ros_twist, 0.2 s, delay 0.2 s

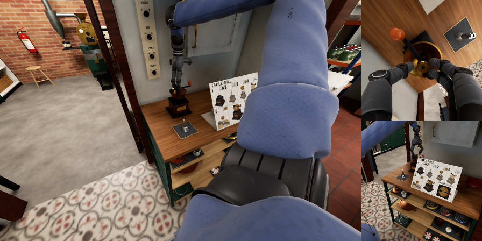R 680 -628 221, 1 1 -100, -52 85 0, 37, tips 0 -31 176, 15 29 178, -15 29 178. Base. Head -46 40. Camera 114 -70 577, 53 -55 -65, -72 -70 0

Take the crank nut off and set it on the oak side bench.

twist: {linear: {x: 0.000, y: 0.000, z: 0.000}, angular: {x: -0.01, y: -0.01, z: -1.86}}
gripper: {position: 0.037}
thumb: {thumb_x: 0.000, thumb_y: 0.000, thumb_z: 0.000}
index: {index_x: 0.000, index_y: 0.000, index_z: 0.000}
middle: {middle_x: 0.000, middle_y: 0.000, middle_z: 0.000}
cmd_vel: {linear: {x: 0.000, y: 0.000}, angular: {z: 0.00}}
head: {pan: 0.00, tilt: 0.00}
